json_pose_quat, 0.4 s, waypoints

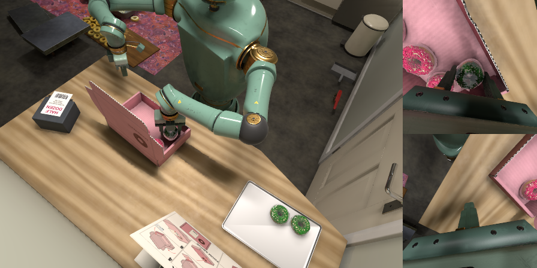R 440 -172 109, -1 0 -100, 46 89 0, 0. L 451 143 38, 0 0 -100, -80 60 0, 57. Base. Camera 766 557 873, -41 -33 -85, -73 68 8
{"right": {"position": [0.440, -0.172, 0.109], "rotation": [0.003, -0.236, -0.972, 0.000], "gripper": 0.000}, "left": {"position": [0.451, 0.143, 0.038], "rotation": [0.002, 0.445, -0.896, 0.001], "gripper": 0.057}, "base": [0.000, 0.000, 0.000]}

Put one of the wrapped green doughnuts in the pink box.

{"left": {"position": [0.450, 0.144, 0.022], "rotation": [0.001, 0.445, -0.896, 0.003], "gripper": 0.055}}
